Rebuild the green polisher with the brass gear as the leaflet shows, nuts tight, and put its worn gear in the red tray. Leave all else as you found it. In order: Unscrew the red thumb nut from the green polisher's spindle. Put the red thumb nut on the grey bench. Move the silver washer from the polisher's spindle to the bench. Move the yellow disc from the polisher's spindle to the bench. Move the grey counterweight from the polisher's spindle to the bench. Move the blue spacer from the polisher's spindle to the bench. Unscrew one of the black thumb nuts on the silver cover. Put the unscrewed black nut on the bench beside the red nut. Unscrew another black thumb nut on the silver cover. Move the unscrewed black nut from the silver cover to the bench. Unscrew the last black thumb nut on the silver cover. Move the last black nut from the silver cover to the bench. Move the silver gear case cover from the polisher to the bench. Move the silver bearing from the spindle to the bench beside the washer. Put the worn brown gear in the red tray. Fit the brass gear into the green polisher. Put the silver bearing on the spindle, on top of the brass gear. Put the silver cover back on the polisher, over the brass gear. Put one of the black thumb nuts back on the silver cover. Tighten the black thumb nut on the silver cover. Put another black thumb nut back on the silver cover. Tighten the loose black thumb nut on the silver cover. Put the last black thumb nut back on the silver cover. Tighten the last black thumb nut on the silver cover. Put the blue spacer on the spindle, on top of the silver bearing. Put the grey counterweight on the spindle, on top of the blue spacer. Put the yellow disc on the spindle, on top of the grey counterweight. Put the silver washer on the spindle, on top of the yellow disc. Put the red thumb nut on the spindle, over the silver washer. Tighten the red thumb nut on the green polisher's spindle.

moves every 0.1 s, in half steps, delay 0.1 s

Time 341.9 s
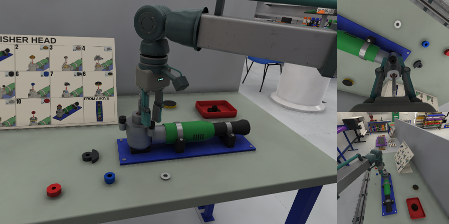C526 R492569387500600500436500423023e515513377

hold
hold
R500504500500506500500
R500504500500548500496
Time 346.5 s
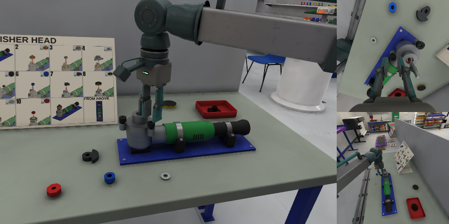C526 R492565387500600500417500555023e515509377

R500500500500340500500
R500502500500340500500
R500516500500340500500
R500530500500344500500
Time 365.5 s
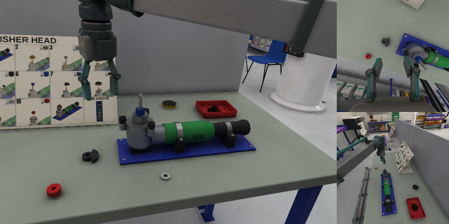C526 R459555386500600500579500561055e482500378

R469634491
R485632495
R494622497
R499596499
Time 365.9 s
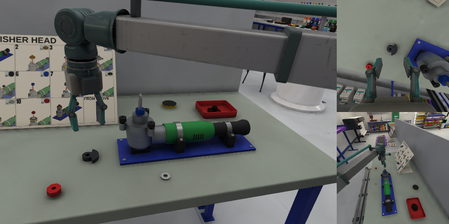C526 R452575384500600500579500561055e476518376

R500570500
R500542500
hold
hold
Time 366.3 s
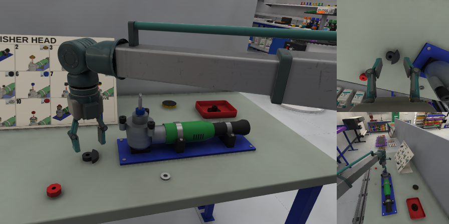C526 R452588384500600500579500561055e476530376

hold
hold
R500516500
R500530500
R500540500
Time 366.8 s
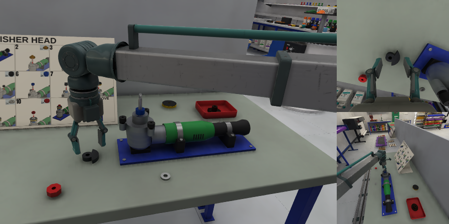C526 R452589384500600500579500561055e476531376

R500538500
R500526500
hold
R500504500
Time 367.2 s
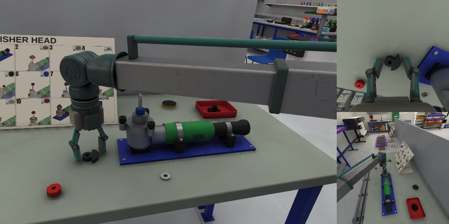C526 R452595384500600500579500561055e476536376

hold
hold
R500500500500500500484
hold
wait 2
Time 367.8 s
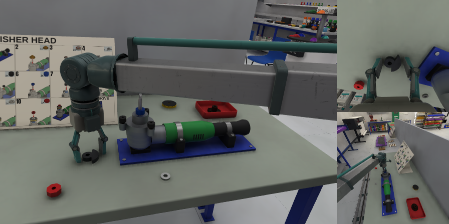C526 R452596384500600500579500561054e476537376

hold
hold
R500486500
R500464500500500500496
R500428500
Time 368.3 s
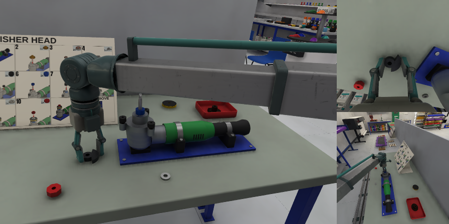C526 R452596384500600500579500561041e476537376

R501394499
R503370500
R504358501
R513356504
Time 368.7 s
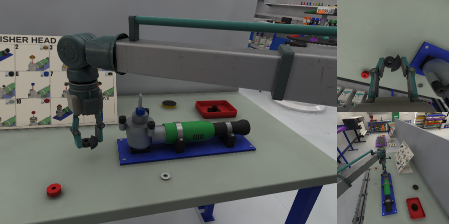C526 R452582384500600500579500561041e476524376

R527356510
R548366518
R572380525
R594404534
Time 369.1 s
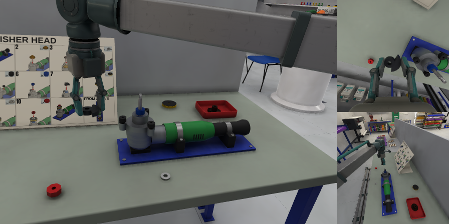C526 R455559385500600500579500561041e479504377

R612428542
R621456545
R621478545
R600502537
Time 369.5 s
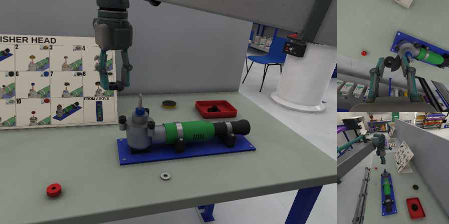C526 R471546391499600500579500561041e495492382

R569522525
R537532515
R514532506
R506524503
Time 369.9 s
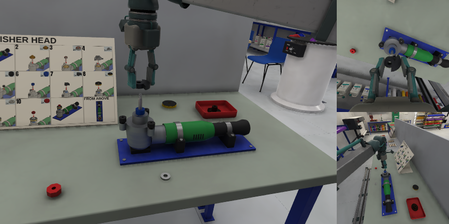C526 R485548396500600500579500561041e508494386

hold
hold
R500500500
hold
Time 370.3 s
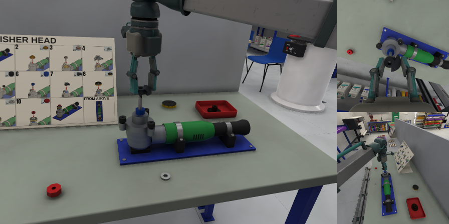C526 R485551396500600500579500561041e508496386

hold
R500510500
R500520500500502500500
R499532501
R499538501
R500542500
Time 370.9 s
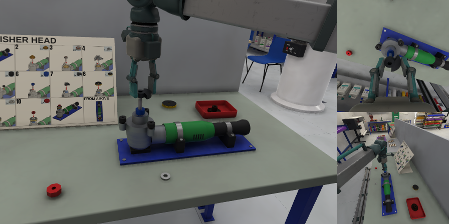C526 R485554396500600500580500560041e508499386

R500544500
R500540500
R500532500
R500522500
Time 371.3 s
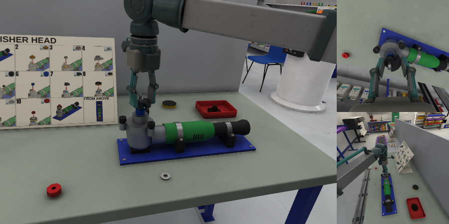C526 R485561396500600500580500560041e508505386

hold
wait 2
R500502500500500500512
hold
hold
